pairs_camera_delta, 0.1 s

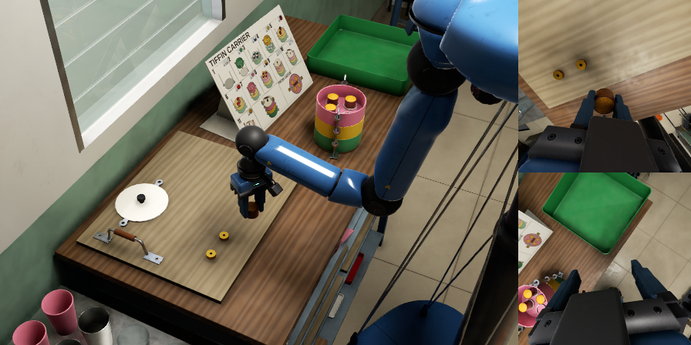R 510 -449 1916, -13 39 91, 95 -21 23, 94. L -19 92 1585, -1 74 68, 87 -34 37, 35. Base. Camera 2122, 0 -73 -68

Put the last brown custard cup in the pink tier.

R: position x=+0 y=+0 z=+0 rotation rx=+0.0 ry=-0.1 rz=+0.0 | L: position x=+24 y=-45 z=+22 rotation rx=+0.5 ry=-0.4 rz=-0.3 grip=-3 | base forward=+0 left=+0 turn_left=+0.0
